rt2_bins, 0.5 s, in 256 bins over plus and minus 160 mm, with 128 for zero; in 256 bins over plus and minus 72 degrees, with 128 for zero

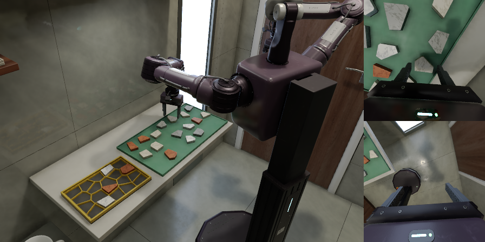R 355 -367 312, 0 0 -100, 0 -100 0, 110. L 531 137 48, -1 0 -100, 79 61 0, 67. Base. Camera -572 862 908, 67 -48 -56, -56 -82 3

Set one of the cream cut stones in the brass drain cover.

0 128 128 128 128 128 128 0 129 125 128 128 128 130 100 128 128 128
